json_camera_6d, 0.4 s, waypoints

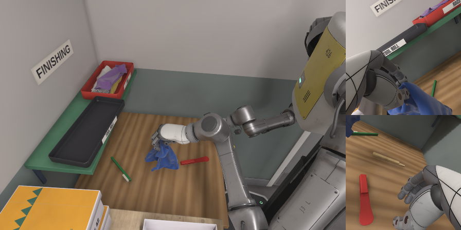R 197 130 1043, -15 79 60, -90 -36 25, 34, tips 14 25 134, 25 76 136, 6 76 135, -11 77 132. L -40 110 752, -34 60 73, 92 38 12, 0, tips 19 -50 131, 24 -64 136, 6 -61 135, -12 -57 131. Base. Camera 885, 4 -75 -66
{"right": {"position": [0.197, 0.130, 1.043], "rotation": [-0.409, 0.499, -0.764, -0.900, -0.358, 0.248], "gripper": 0.034, "thumb": [0.014, 0.025, 0.134], "index": [0.025, 0.076, 0.136], "middle": [0.006, 0.076, 0.135], "ring": [-0.011, 0.077, 0.132]}, "left": {"position": [-0.040, 0.110, 0.752], "rotation": [0.203, -0.709, 0.676, 0.918, 0.377, 0.119], "gripper": 0.000, "thumb": [0.019, -0.050, 0.131], "index": [0.024, -0.064, 0.136], "middle": [0.006, -0.061, 0.135], "ring": [-0.012, -0.057, 0.131]}, "base": [0.000, 0.000, 0.000]}

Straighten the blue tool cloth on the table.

{"right": {"position": [0.197, 0.130, 1.043], "rotation": [-0.407, 0.499, -0.765, -0.901, -0.356, 0.247], "gripper": 0.034, "thumb": [0.015, 0.025, 0.134], "index": [0.025, 0.076, 0.136], "middle": [0.006, 0.076, 0.135], "ring": [-0.011, 0.076, 0.132]}, "left": {"position": [-0.032, 0.105, 0.715], "rotation": [0.223, -0.703, 0.675, 0.898, 0.418, 0.140], "gripper": 0.000, "thumb": [0.020, -0.067, 0.123], "index": [0.022, -0.047, 0.128], "middle": [0.006, -0.054, 0.131], "ring": [-0.012, -0.058, 0.131]}, "base": [0.000, 0.000, 0.000]}
